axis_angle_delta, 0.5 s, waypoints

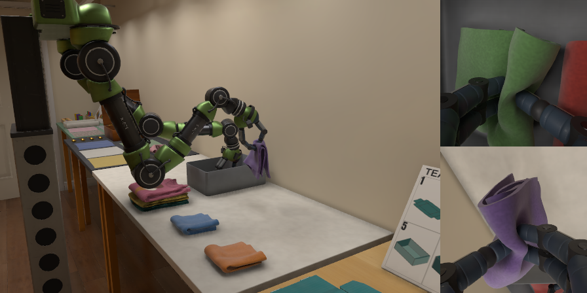R 608 -283 257, 38 1 -93, -87 34 -35, 3, tips 0 -9 141, 12 11 144, -12 12 145. L 645 51 41, -41 7 -91, 91 4 -40, 7, tips 0 10 142, 12 -13 146, -12 -15 146. Base. Camera -128 -1389 538, 46 86 -21, 88 -47 -3

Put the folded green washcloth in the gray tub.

right position: 0.0 0.0 0.0; rotation: -0.61 -0.21 0.76 0.1; gripper: 0.0; thumb: 0.0 2.2 -1.3; index: 0.0 -2.0 -0.9; middle: 0.0 -2.1 -1.0
left position: 0.3 0.0 0.1; rotation: 0.11 -0.99 0.01 1.1; gripper: 3.5; thumb: 0.0 1.7 0.4; index: 0.0 -1.1 0.1; middle: 0.0 -1.0 0.0
base: 0.0 0.0 0.0
